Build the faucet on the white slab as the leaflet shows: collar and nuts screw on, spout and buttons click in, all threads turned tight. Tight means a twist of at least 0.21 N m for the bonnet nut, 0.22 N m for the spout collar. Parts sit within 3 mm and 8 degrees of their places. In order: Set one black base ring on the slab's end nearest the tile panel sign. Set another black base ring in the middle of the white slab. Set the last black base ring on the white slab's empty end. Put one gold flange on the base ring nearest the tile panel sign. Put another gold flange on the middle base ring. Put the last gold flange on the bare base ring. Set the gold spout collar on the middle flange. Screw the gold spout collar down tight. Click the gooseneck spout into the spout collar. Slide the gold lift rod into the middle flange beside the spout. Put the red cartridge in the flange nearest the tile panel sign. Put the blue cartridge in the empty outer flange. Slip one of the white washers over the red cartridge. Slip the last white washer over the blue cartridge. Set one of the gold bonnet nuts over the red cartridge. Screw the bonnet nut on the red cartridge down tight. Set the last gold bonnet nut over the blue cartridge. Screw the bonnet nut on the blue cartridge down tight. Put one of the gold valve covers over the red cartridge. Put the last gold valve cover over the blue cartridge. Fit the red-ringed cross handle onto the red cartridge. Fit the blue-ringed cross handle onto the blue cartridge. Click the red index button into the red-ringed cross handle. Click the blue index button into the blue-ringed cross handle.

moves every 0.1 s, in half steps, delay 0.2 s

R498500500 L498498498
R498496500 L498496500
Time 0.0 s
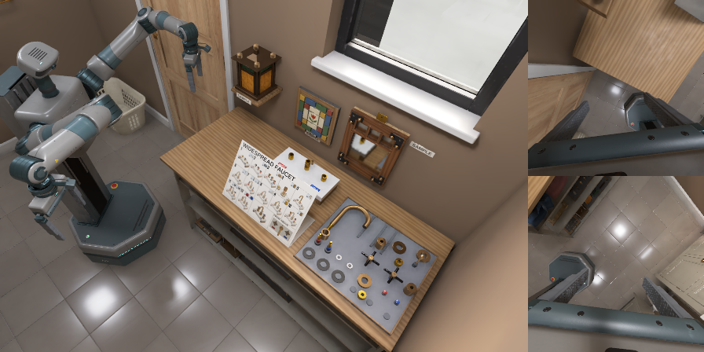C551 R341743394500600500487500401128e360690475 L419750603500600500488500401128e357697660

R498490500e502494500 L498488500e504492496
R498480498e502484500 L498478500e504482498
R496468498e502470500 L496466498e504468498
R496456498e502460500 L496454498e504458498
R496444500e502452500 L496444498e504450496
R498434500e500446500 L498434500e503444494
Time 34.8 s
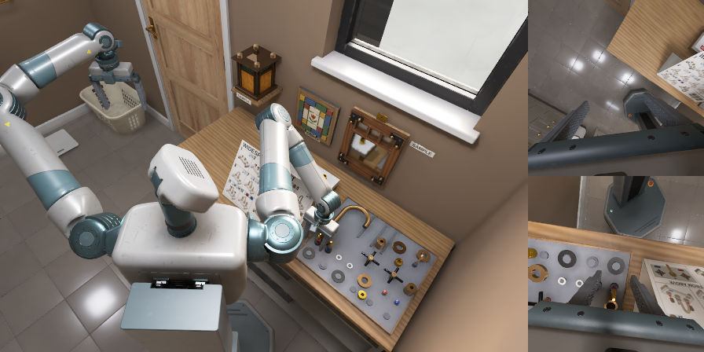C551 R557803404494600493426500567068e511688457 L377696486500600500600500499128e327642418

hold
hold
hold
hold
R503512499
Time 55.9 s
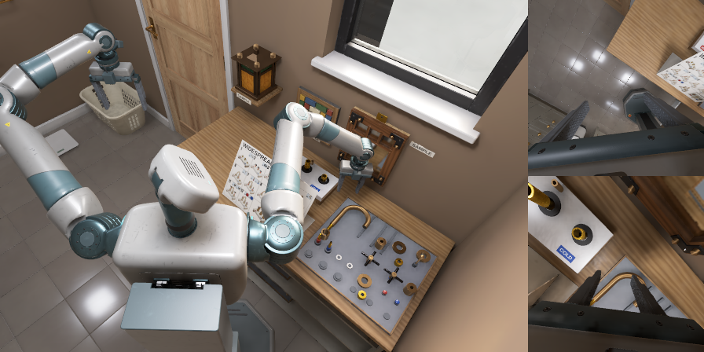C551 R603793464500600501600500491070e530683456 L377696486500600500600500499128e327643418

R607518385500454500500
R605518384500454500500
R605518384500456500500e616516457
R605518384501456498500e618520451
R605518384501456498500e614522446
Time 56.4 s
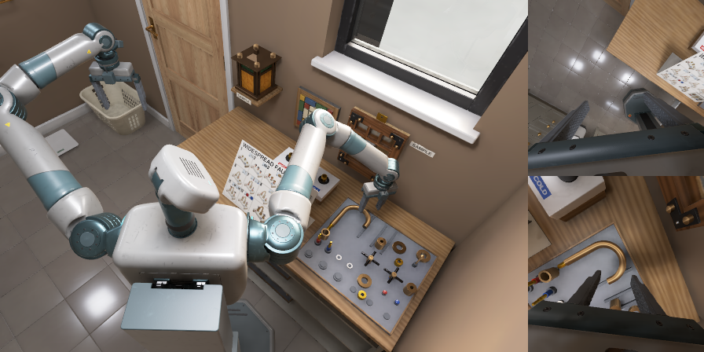C551 R624797442499600500598500522070e552686451 L378696486500600500600500499128e327643418

R604522386499456497500e609534443
R603528388498456499500e607538435
R589540402500462500500e593546438 Le506502506
R568554425501470498500e577552444
R542556451501482498500
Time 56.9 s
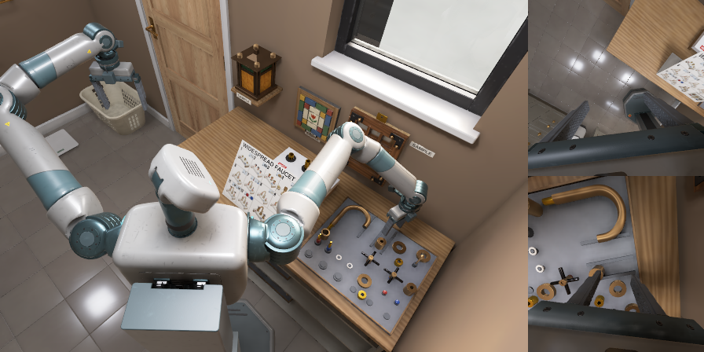C551 R646802418499600500585501553070e579692437 L378696486500600500600500499128e327642418

R521548473
R507530488
hold
hold
hold
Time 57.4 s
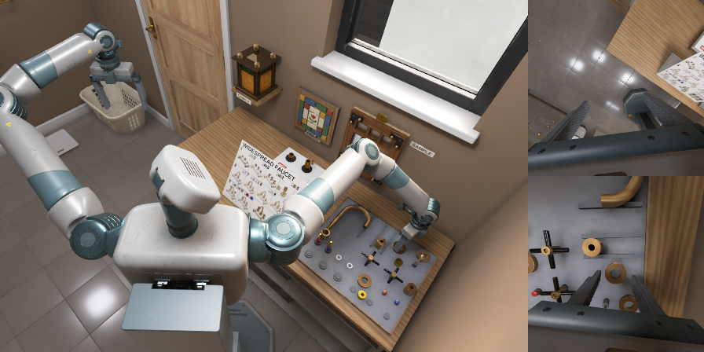C551 R654811410500600500579500561070e585699432 L378696486500600500600500499128e328642418

hold
R498498499
hold
R494496501
hold
R496496500
hold
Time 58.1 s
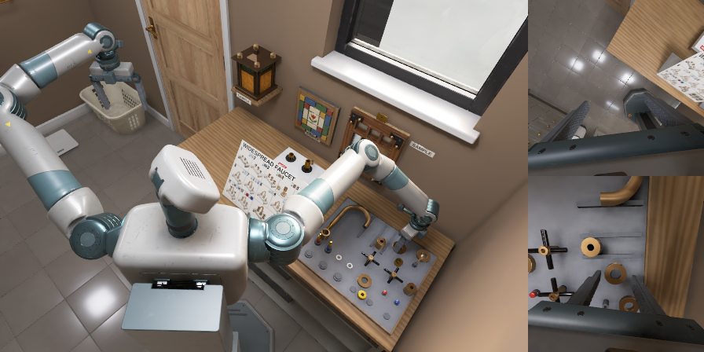C551 R653812410500600500579500561070e585699432 L378696486500600500600500499128e328642418

hold
R497510498
R496524500
R496532500
R496532500
R498522499
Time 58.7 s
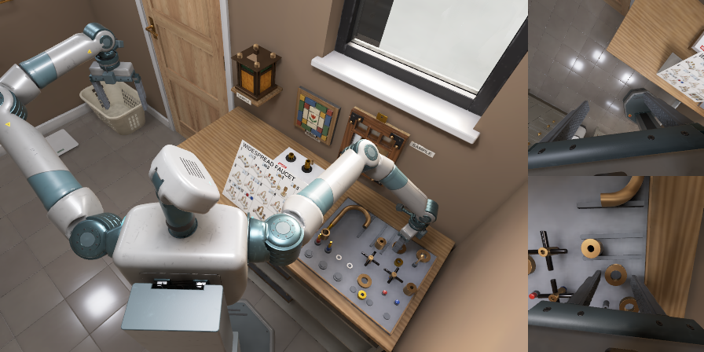C551 R653814410500600500579500561070e585701432 L378696486500600500600500499128e328642418

hold
R498502499
hold
hold
hold
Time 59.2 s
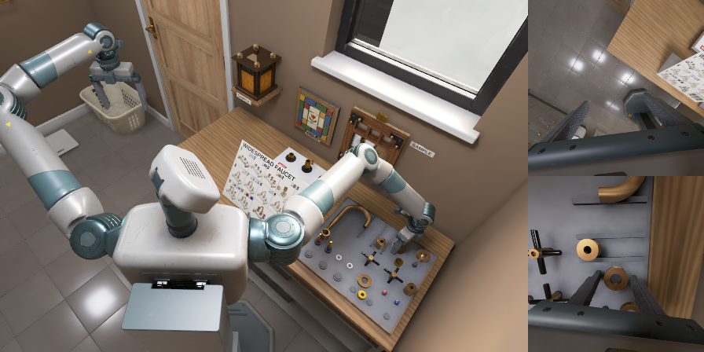C551 R653818410500600500579500561070e585704431 L378696486500600500600500499128e328642418

R498498499500500500460
R498498499500500500460
R498498499500500500460
R498498499500500500490
R498492499500500500490
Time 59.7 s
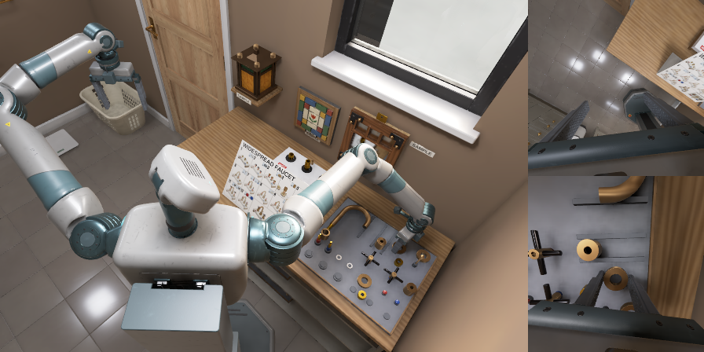C551 R653818410500600500579500561055e585704431 L378696486500600500600500499128e328642418

R498468499500500500490
R496440502500496500500
R479416518500476500500
R458406537500452500500
R433412562500424500500
R414426581500404500500
